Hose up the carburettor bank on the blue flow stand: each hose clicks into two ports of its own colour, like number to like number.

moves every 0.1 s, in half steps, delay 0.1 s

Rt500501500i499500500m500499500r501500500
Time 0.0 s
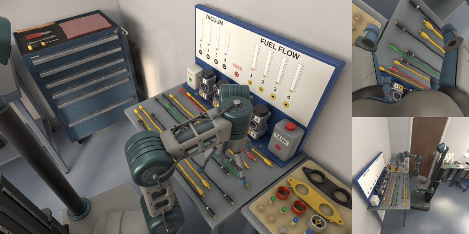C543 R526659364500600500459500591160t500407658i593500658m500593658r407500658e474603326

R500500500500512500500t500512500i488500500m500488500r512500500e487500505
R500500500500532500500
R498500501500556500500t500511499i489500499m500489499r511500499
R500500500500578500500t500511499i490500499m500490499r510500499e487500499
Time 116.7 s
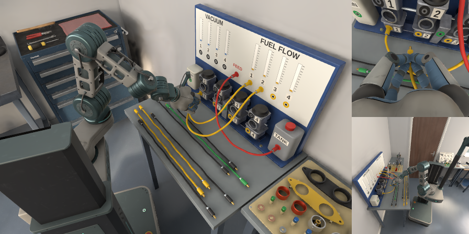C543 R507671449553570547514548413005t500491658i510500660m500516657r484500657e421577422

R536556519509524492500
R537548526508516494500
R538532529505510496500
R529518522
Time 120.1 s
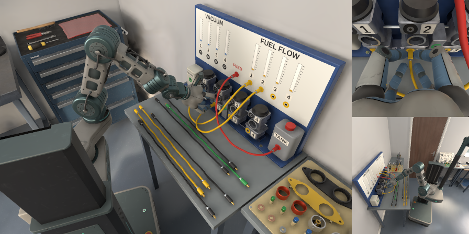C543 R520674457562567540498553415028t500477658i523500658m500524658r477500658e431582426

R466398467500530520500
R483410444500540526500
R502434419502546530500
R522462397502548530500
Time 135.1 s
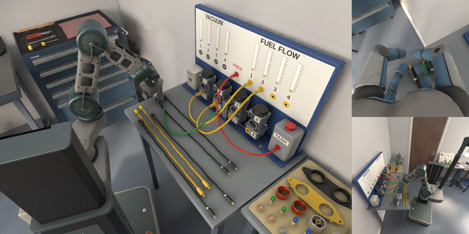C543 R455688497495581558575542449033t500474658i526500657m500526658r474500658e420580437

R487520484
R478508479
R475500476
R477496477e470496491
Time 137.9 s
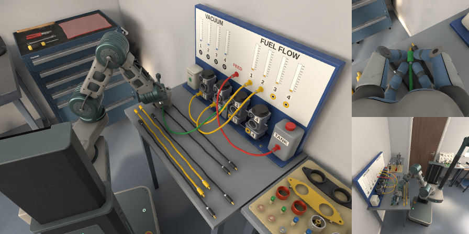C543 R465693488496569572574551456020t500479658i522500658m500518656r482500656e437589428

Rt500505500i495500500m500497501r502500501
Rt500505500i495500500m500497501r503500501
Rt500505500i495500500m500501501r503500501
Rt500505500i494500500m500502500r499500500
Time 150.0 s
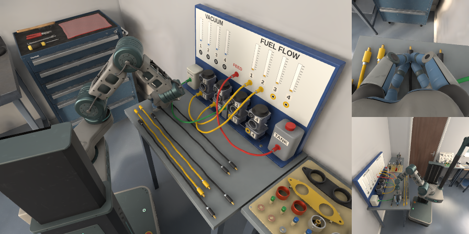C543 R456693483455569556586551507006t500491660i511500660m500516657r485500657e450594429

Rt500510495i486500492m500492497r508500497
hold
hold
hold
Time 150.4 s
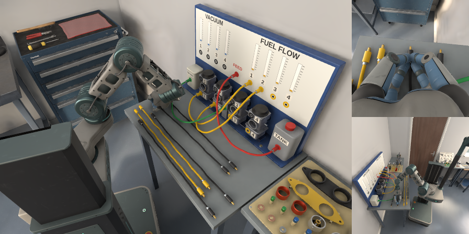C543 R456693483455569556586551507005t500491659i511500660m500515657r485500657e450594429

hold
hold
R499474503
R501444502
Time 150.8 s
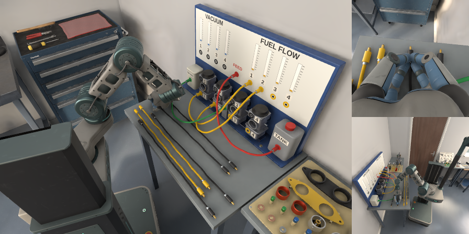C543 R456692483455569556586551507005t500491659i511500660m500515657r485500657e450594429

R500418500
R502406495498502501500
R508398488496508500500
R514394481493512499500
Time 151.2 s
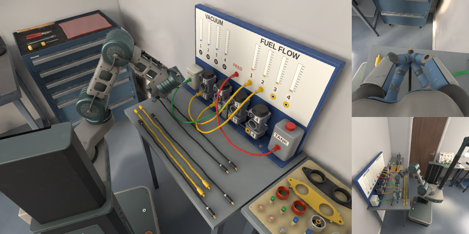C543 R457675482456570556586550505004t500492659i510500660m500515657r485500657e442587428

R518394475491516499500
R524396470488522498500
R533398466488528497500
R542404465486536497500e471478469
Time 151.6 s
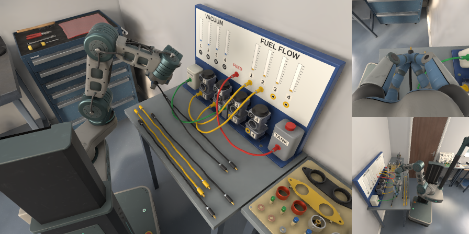C543 R462653477466576556587548488004t500492659i510500660m500515657r485500657e432579424

R556426468485546495500e472480464
R567450469487554495500e465486469
R570470475489556494500e461492486
R570484481492558491500e457496501
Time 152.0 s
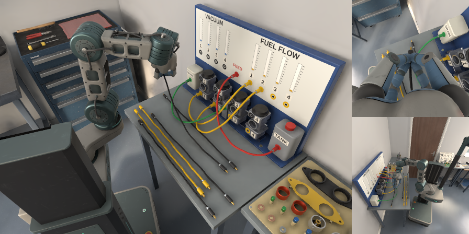C543 R474639471489583555579541454004t500492659i510500660m500515657r485500657e425575418

R573492482496560491500e453498511
R572494480500560489500
R571494478503560488500
R572494480508558488500
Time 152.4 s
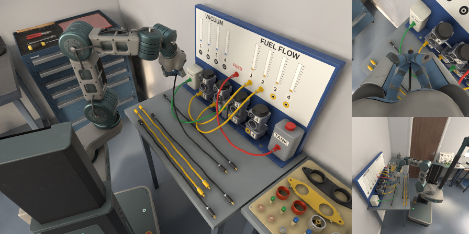C543 R491637467517584552555536425004t500492659i510500660m500515657r485500657e417575419

R575498483512558486500
R578502489516558487500
R583510506520554485500
R589518521522550484500
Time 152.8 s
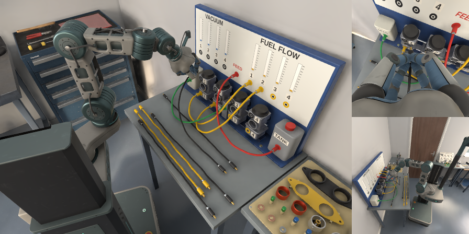C543 R507637465544576548523542412004t500492659i511500660m500515657r485500657e411575422

R587528535521542487500
R576530542517532489500
R560524540511520491500
R546516531507510495500
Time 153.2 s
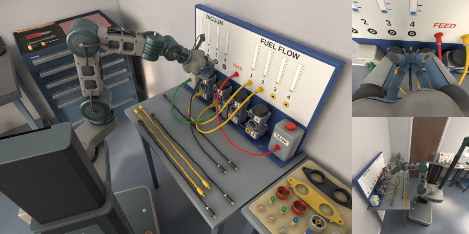C543 R525642472562566543503553415004t500492659i511500660m500515657r485500657e418576426

R525508518
hold
hold
R500500500
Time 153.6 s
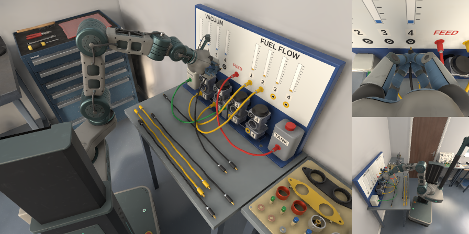C543 R530643476564564543502555416004t500492659i511500660m500515657r485500657e424577428

hold
hold
R509500505
R517502510499498498500
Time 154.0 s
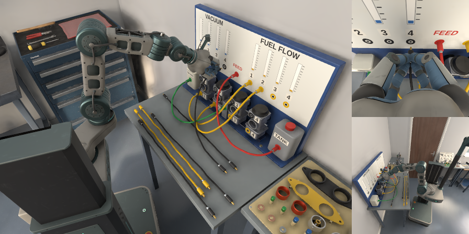C543 R530643476564564543502555416004t500492659i511500660m500515657r485500657e424577429

R520502511
R517500510500498500500
R515498511
R515500511
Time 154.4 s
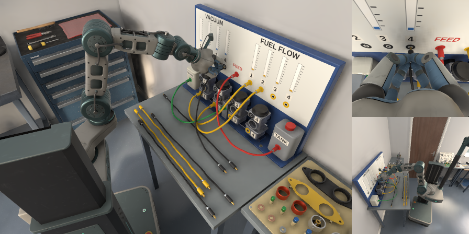C543 R534643478563564544503554416004t500492659i511500660m500515657r485500657e428578429

hold
hold
hold
hold
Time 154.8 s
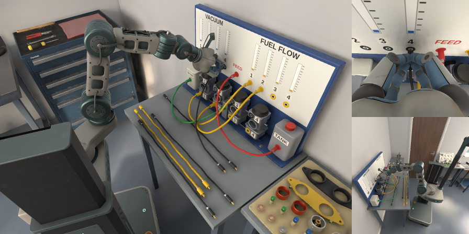C543 R535643479563564544503554416004t500492659i511500660m500515657r485500657e429579430

hold
R513498510
R519498514
R525498518
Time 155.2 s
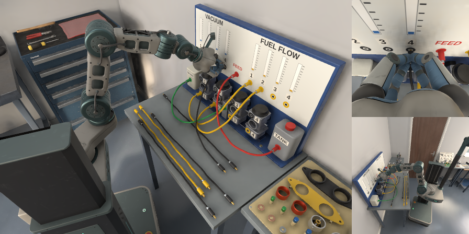C543 R536643479563564543503554416004t500492659i511500660m500515657r485500657e430579430

R528498519
R524500516
hold
R519498514
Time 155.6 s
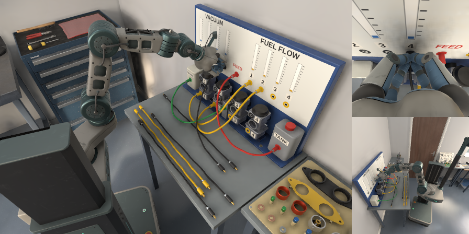C543 R537643480562565543502553416005t500492659i511500660m500515657r485500657e432580431

hold
R516498513i487500493
R509500505t500503497i493500495m500496498r504500498
R499500498t500493498i504500497m500503499r497500499
R498498496t500486498i512500497m500508500r493500500
R497492497t500487499i512500498m500508500r492500500
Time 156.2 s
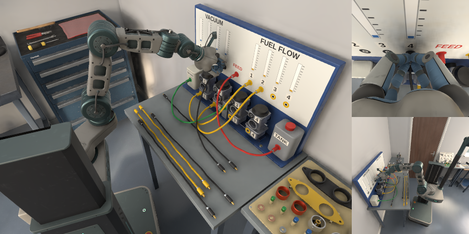C543 R537643480563564544503554416010t500488658i513500658m500517656r483500657e431579430

R488480492t500491500i509500500m500506501
R474468485
R447464468500508504500r499500500
R423468452500516511500
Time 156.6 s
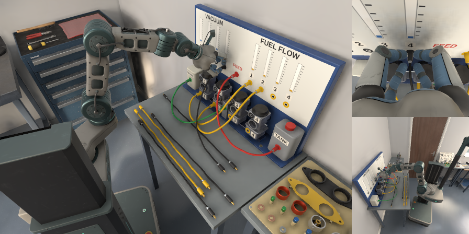C543 R533638477564564543503554416028t500477657i523500657m500523657r476500657e423577428

R409482439499524518500
R410500425499532524500
R430514408500542530500
R457520392501550534500
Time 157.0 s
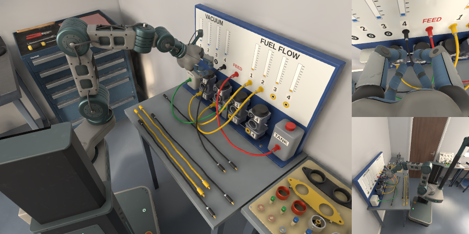C543 R517635465562571533484554417028t500476657i523500657m500524657r476500657e408575427

R486526384501554534500
R506528380501556532500
R515530381499558529500
R516528380498560525500
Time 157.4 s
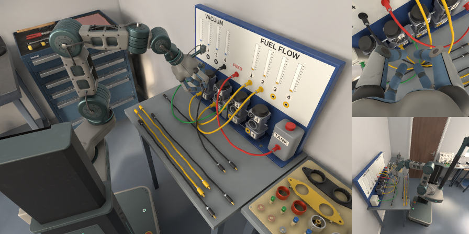C543 R513641441553584512443546432028t500476657i523500657m500524657r476500657e407575426

R515528381496560521500
R515530381493560518500
R514534385490562513500
R514544394485562506500
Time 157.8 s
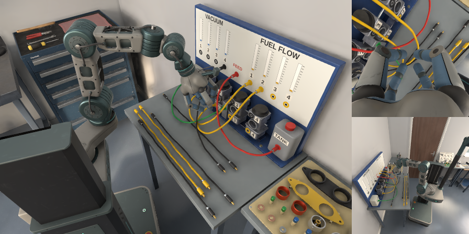C543 R516647415539591490413533463028t500476657i523500657m500524657r476500657e420576424

R512566415479558496500
R507584439470552486500
R500580470471536484500
R499564492476520484500
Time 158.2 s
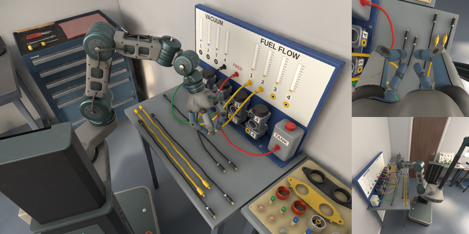C543 R519660396531588464405532497028t500476657i523500658m500524657r476500657e432579426

R498556501480514484500
R500556504483512485500e513546542
R501556506483512485500e502580551
R496556506482512484500e487606547
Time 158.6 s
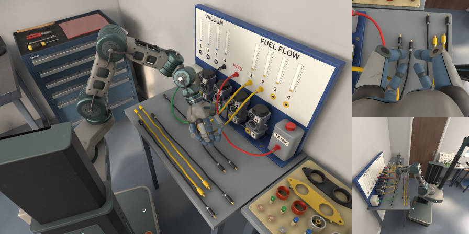C543 R519672394534578448410542504028t500476657i523500658m500524657r476500657e437586433

R496546502486508487500e485598530
R497526499491504493500
hold
hold
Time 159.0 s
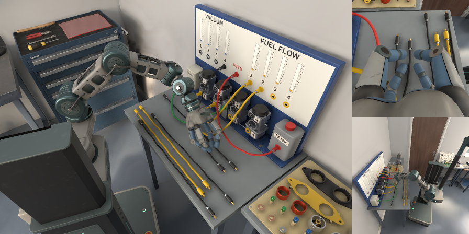C543 R518681395537570439414550506028t500476657i523500658m500524657r476500657e435603439

hold
hold
R516504471
R531510445
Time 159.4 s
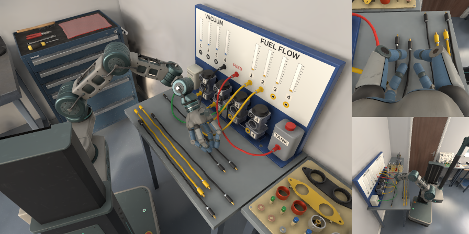C543 R519681395537569438414551505028t500476657i523500658m500524657r476500657e436604439

R535530439502502499500
R529548455
R514554477500500500500
R505544491
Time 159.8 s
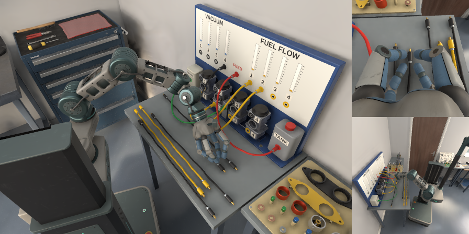C543 R525687384536570438414551507028t500476657i523500658m500524657r476500657e443607434

R500524500
hold
R498508501
Rt500505500i495500500m500498502r501500502
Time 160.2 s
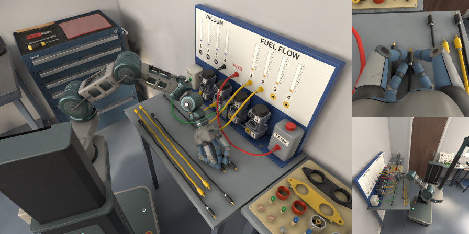C543 R526692383537569438414551506026t500476657i523500658m500521656r479500656e445610434

Rm500498501
Rt500505500i495500500m500498501r502500501
Rt500505500i495500500m500497501r502500501
Rt500505500i495500500m500497501r503500501
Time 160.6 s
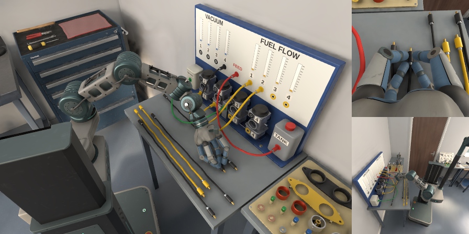C543 R526693383537569438414551506015t500483657i518500658m500517657r483500656e445610434

Rt500505500i495500500m500497501
Rt500505500i495500500m500496501r503500501
Rt500505500i495500500m500495500r504500500
Rt500505500i494500500m500499500r505500500
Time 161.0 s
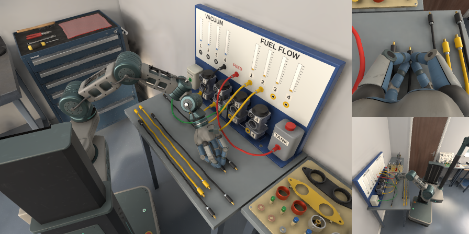C543 R526693383537569438414551506008t500488658i513500658m500515658r485500658e445610434

Rt500505500i494500500m500500499r506500500
Rt500506499i493500499r501500499
Rt500507499i491500498r501500499
Rt500507498m500498499r503500498
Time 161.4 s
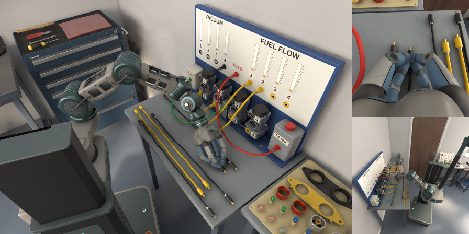C543 R526693383537569438414551506006t500490659i511500660m500515658r486500658e445610434

Rt500509495i487500493m500490496r512500495
Ri486500492m500489495r513500495
Rt500509495
hold
hold
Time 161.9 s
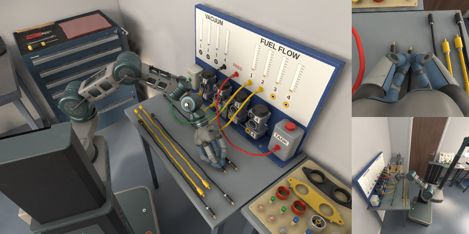C543 R526693383537569438414551506004t500491659i510500660m500514658r487500658e445610434

R498476501
R498446501
R498418501
R496408506501498502500
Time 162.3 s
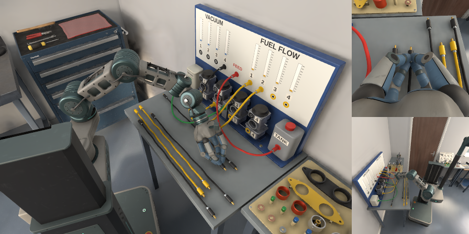C543 R526685383537570438414551506004t500491659i510500660m500514658r487500659e443608434

R491402515504490505500
R483400527506482508500
R479402537509472511500
R480412541513462514500
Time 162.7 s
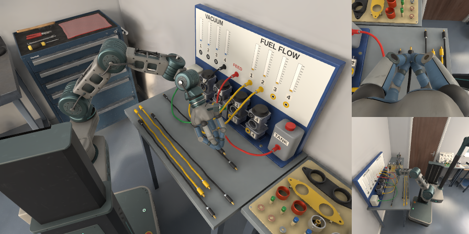C543 R523662389540574446411546497004t500491659i510500660m500514658r487500659e431593433

R490432533513454516500
R499456522513448514500
R510478513513444510500
R515492505514442507500
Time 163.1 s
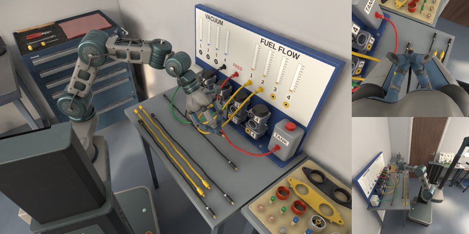C543 R522652395547581466412539472004t500491659i510500660m500514658r487500659e423587430

R518498501512442502500
R520502500510442498500
R519504503510440493500
R518504501509440490500
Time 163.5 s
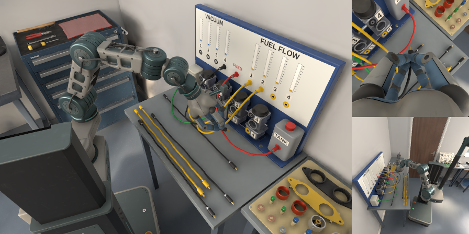C543 R525652397555583493430541441004t500491659i510500660m500514658r487500659e421585422

R520506502507442486500
R527508506507444480500e534528442
R538516512505446476500
R550524520506448473500
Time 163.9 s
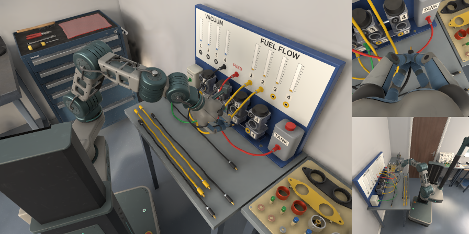C543 R531652399561577520465549420004t500491659i510500660m500514658r487500659e426587412

R562532533504454474500
R568538537503464477500
R561530535504478483500
R547520528502490490500
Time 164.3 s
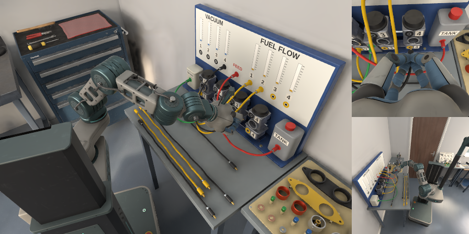C543 R543658406564566540498553416004t500491659i510500660m500514658r487500659e439597402

R527510517
hold
hold
hold
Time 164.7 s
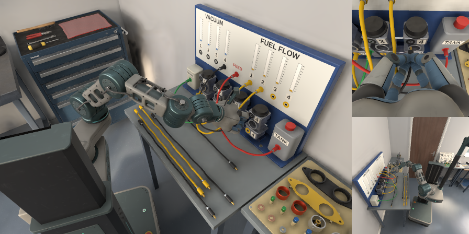C543 R548660409564564542502554416004t500491659i510500660m500514658r487500659e445600402

hold
R509500507499498503500
R518500512497496503500
R521500513
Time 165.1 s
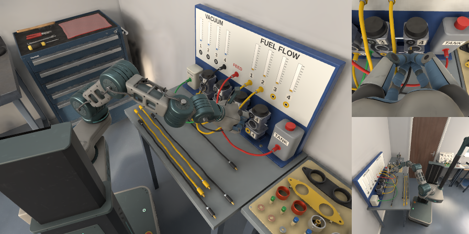C543 R549660410563565543502554416004t500491659i510500660m500514658r487500659e445600402

R515500511501500502500
R514498512
R514500512500500500500
R510500509
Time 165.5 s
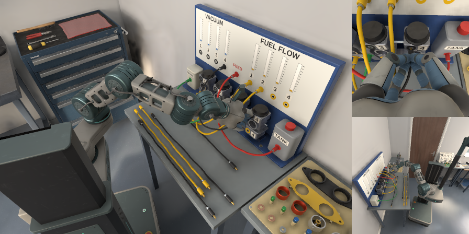C543 R552660413562566543502553415004t500491659i510500660m500514658r487500659e449601402

hold
hold
hold
R511500511
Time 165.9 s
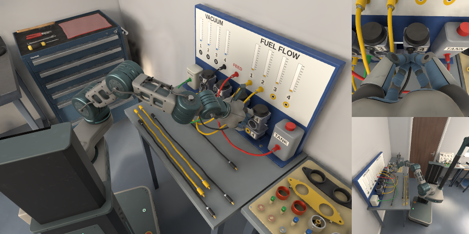C543 R553660413562566543502553415004t500491659i510500660m500514658r487500659e449602402

R518500516
R522498521
R526498526
hold
